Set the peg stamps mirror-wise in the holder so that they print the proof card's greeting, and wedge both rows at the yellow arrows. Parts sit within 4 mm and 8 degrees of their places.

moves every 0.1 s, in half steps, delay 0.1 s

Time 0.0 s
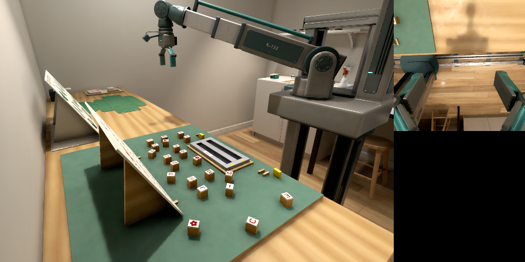C522 R466521504500600500444500583096e488472497

hold
B500502500
B500509500
B500517500
B500526500
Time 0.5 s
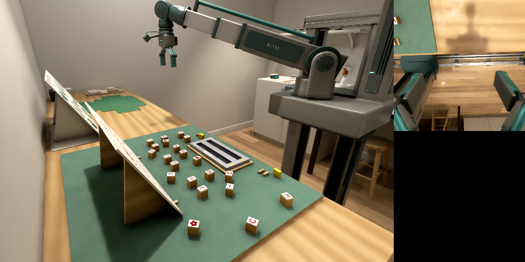C522 R467522501500600500444500583096e490472494

B500534500
B500541500
B500548500
B500554500
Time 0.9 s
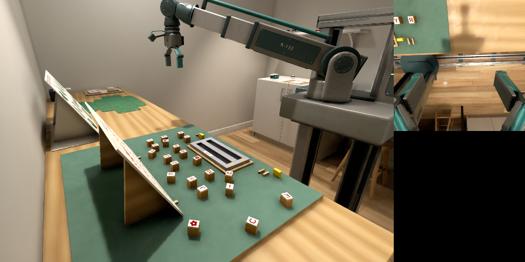C522 R476521488500600500444500583096e497472484

B500559500
B500562499
B500565499
B500568500
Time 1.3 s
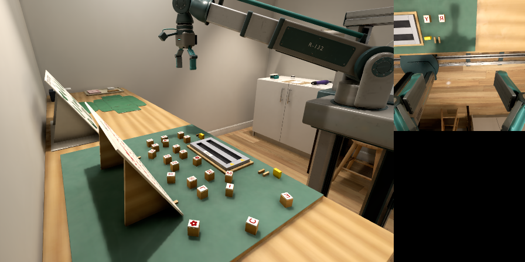C522 R490521467500600500445500583096e511472463

B500569500
B500569500
B500567500
B500565500
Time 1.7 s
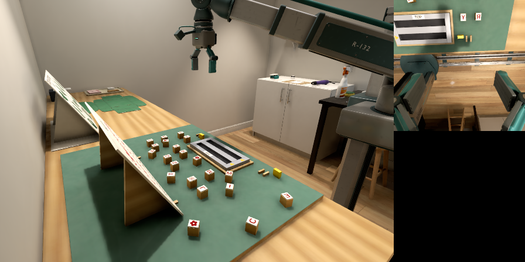C522 R510521438500600500445500583096e532472431

B500562500
B500558500
B500552499
B500546499
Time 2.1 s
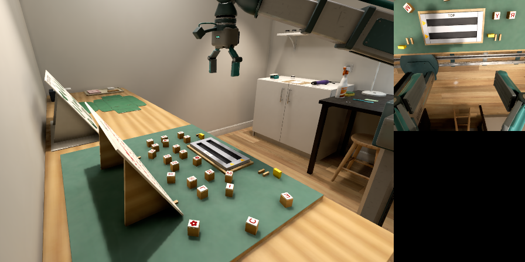C522 R522521418500600500445500583096e544472414

B500540500
B500532500
B500524500
B500516500
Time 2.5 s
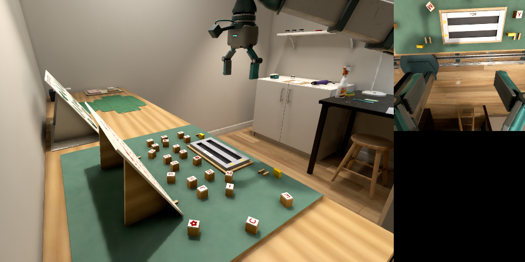C522 R532521405500600500445500583096e554472400

B500508500
hold
hold
hold
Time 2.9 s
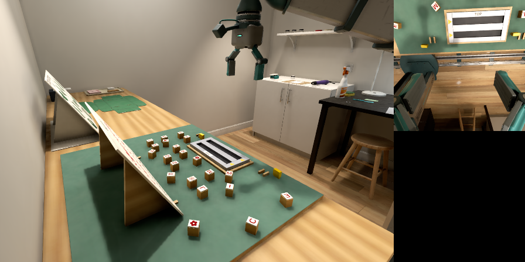C522 R533521403500600500445500583096e556472396

hold
hold
hold
R493496494500508500460
R485494486500518500460
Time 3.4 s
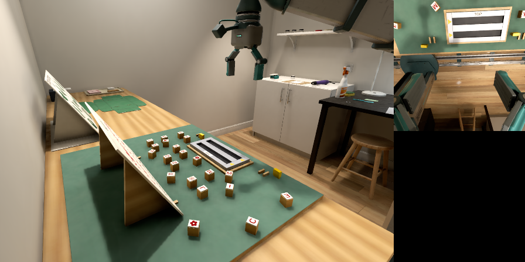C522 R533521403500600500445500583096e556472396

R472498472500534500460
R459510460500550500460
R449528451500562500460
R444548445500568500466
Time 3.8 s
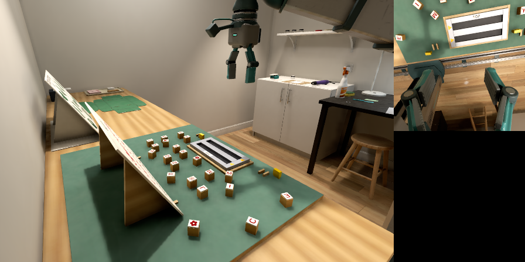C522 R528522398500600500463500593059e550473391

R443570443500572500500
R441590442500572500500
R441612442500572500500
R441630442499572502500
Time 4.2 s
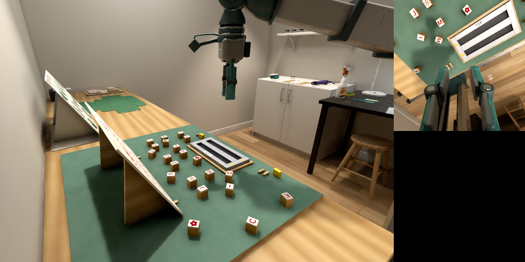C522 R520531390500600500498500600032e544481385

R441644442499572502500
R443646441499574502500
R443636441500574500500
R443620443500572500500
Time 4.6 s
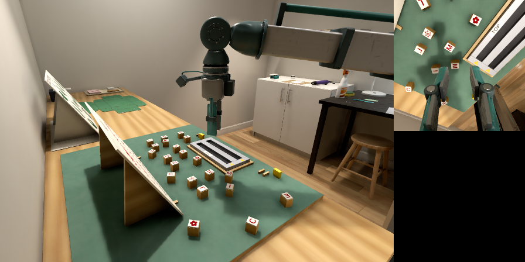C522 R509557379500600500543500590032e532505375

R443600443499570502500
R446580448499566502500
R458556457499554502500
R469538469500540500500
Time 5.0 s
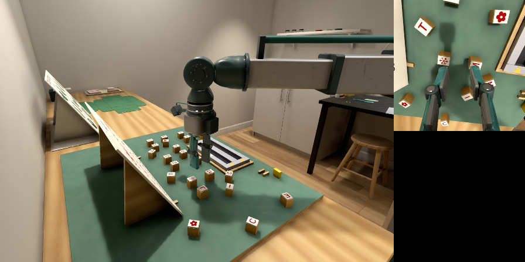C522 R500574370500600500575500566032e524518367

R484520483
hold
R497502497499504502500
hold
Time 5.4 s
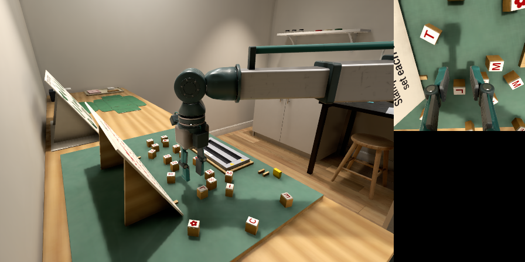C522 R497577367500600500583499556032e522520365

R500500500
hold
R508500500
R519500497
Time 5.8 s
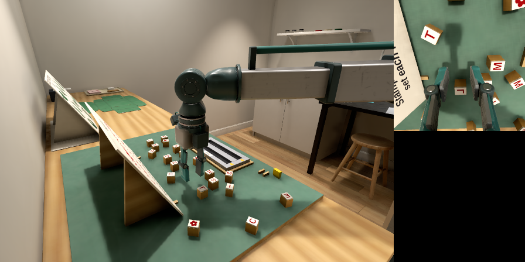C522 R497577367500600500583500555032e522520365

R541500495500498500500
R564500493
R573500491
R564500493500498500500
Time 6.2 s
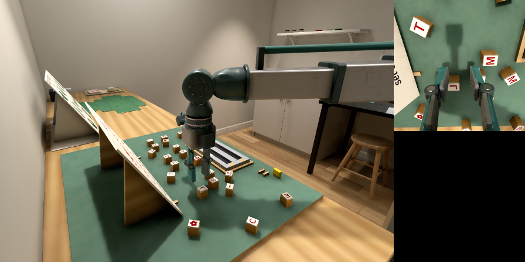C522 R504577366499600500583500556032e531520365

R545500496
R523500498
hold
hold
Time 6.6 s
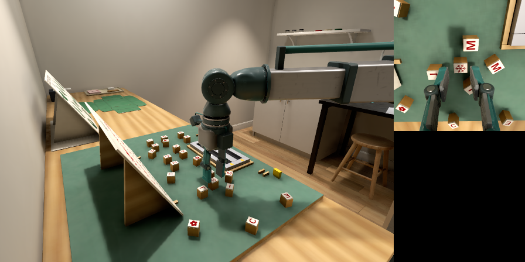C522 R511577365499600500582501557032e536520364

hold
R500514500
R500524500
R500530500
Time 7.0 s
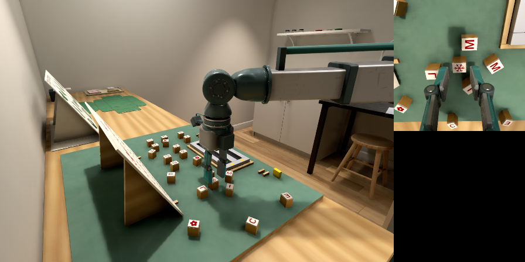C522 R511579365499600500582500557032e537521364

R500526500500500500481
hold
hold
hold
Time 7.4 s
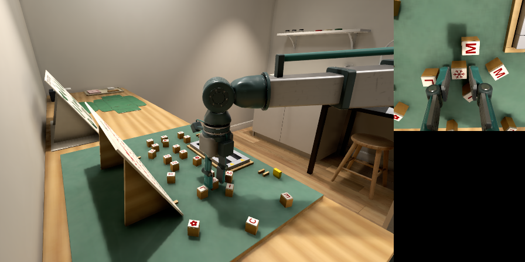C522 R511582365499600500582500557024e537524364

hold
hold
R500498500
R500480500
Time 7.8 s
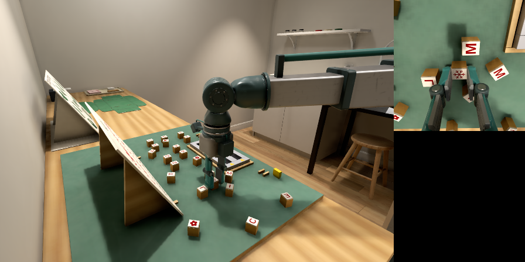C522 R511582365499600500582500557021e537524364

R499460502
R497448518
R495446542
R490462584
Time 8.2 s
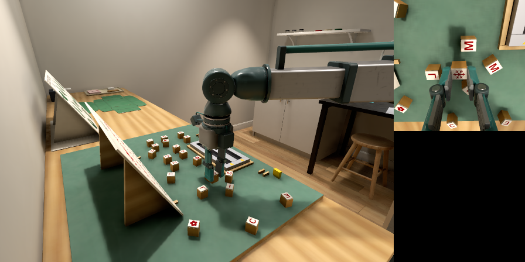C522 R511576366499600500582500557021e536520365

R484480620
R482494651501502498500
R480500665
R478500672
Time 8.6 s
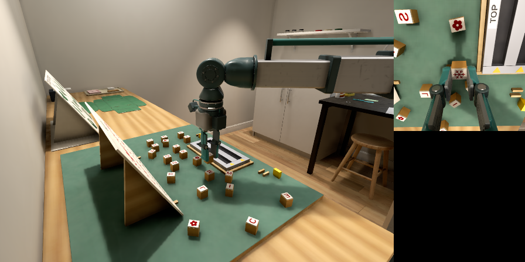C522 R508572386500600500583500556021e534515379

R478502670500502500500
R481508654
R485514631
R490520591
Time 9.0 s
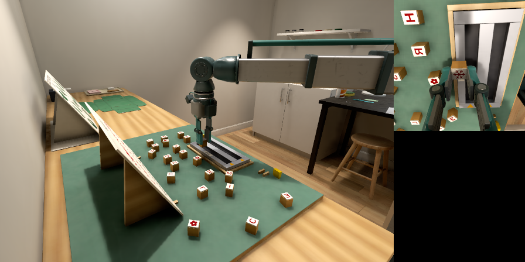C522 R505573416500600499583500555021e528516409

R494522552
R498516522
hold
hold
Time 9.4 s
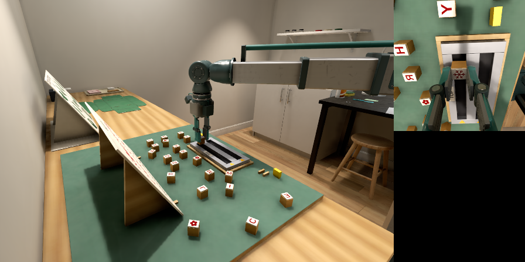C522 R504576422500600500583500555021e527519414

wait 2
R498502501
R496504505
R494508507
R494512507
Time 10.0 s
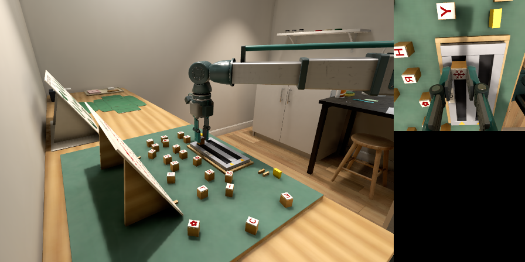C522 R504577423500600500583500555021e527519414

R496514505
R497514503
R499514504
R498512501
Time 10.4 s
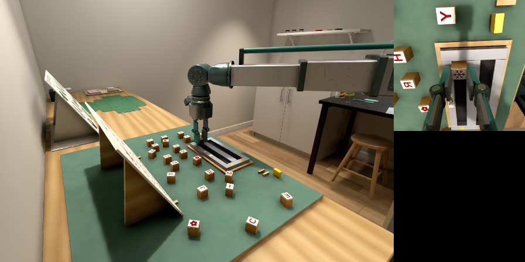C522 R503579424500600500583500555021e526521416

R499508502500500500511
hold
hold
hold
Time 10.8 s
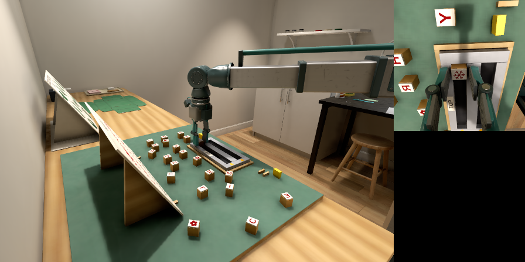C522 R503580424500600500583500555032e526522416

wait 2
R500486500
R498472499
R499470496
R498476485500498500500
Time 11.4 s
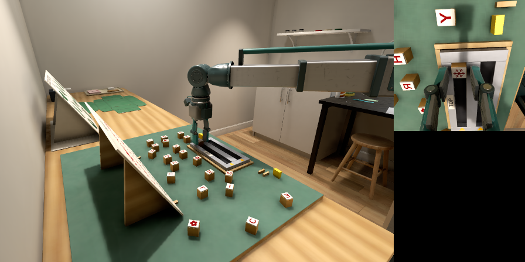C522 R503578424500600500583500555032e526519416

R496488453500492500500
R493494419500486500500
R490500383500480500500
R489504364500476500500
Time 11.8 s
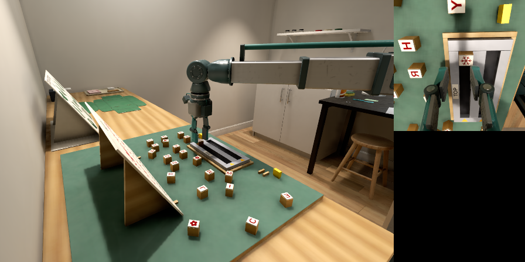C522 R502575418500600500581500558032e526518410

R491510379500480500500
R494512409500484500500
R497510449
R498506477
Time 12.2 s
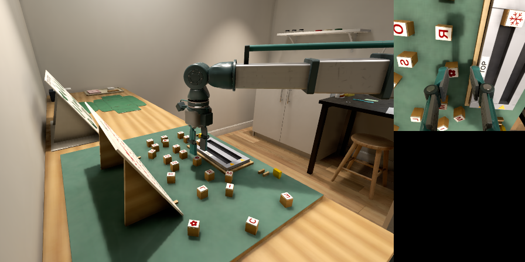C522 R501577397500600500573500568032e525519391

hold
hold
hold
hold
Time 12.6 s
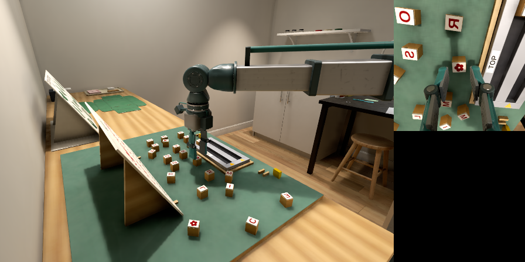C522 R500577395500600500573500569032e525520390

R500514500
R500524500
R500530500
R500526500
hold
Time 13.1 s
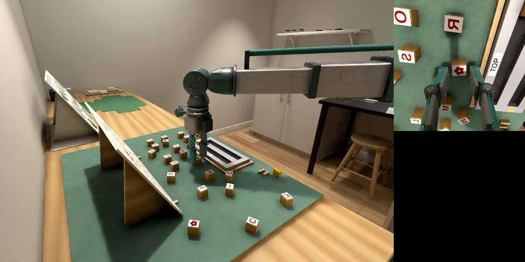C522 R500581395500600500573500569032e525523390

hold
hold
R500500500500500500480
hold
hold
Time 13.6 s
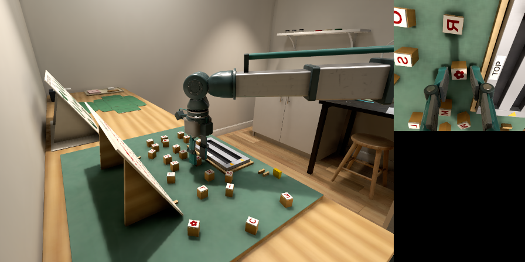C522 R500582395500600500573500569032e525524390

hold
hold
hold
R499498502
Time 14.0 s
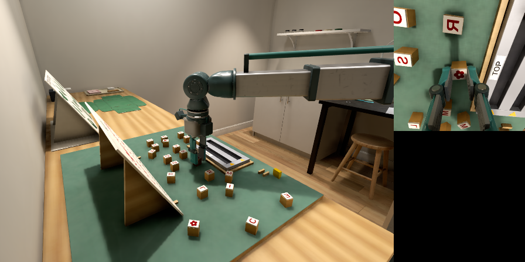C522 R500582395500600500573500569021e525524390

R504480516500504500500
R509462536500508500500
R517452569500514500500
R524454596500520500500
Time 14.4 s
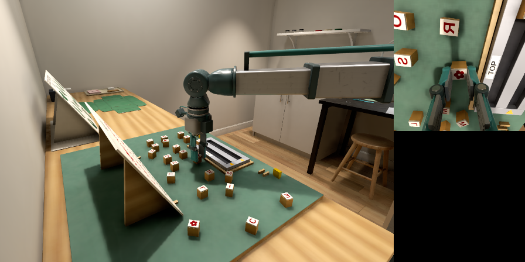C522 R501580397500600500574500567021e525522392

R526474609500522500500
R525492600500520500500
R518508571500514500500
R511516542
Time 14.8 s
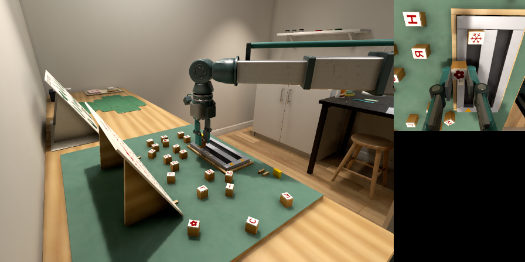C522 R505574415500600499582500558021e529518409

R505514520
R502508507502502501500
hold
hold
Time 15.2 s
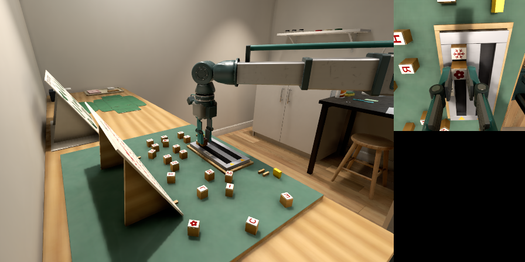C522 R506576419500600500583500556021e530519411

hold
R498502501
R497504503
R496508505
R496510505
